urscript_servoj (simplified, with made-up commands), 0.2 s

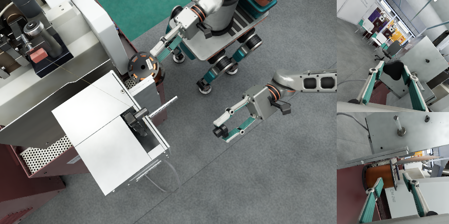R joints 29 -4 -86 99 -11 -111 22, 475 128 865, 96 9 -26, 26 1 97, 62. L joints 35 87 -97 123 83 81 153, 472 480 891, 100 0 0, 0 -83 56, 54. Torso joints 281. Camera 670 471 1578, -13 -20 -97, -80 60 -2
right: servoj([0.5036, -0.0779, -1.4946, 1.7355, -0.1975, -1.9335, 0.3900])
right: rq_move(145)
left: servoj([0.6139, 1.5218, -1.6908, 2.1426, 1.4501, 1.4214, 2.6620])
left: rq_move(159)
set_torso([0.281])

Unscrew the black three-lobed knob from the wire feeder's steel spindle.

right: servoj([0.4624, -0.0825, -1.4825, 1.7505, -0.2359, -1.9308, 0.4836])
right: rq_move(74)
left: rq_move(175)
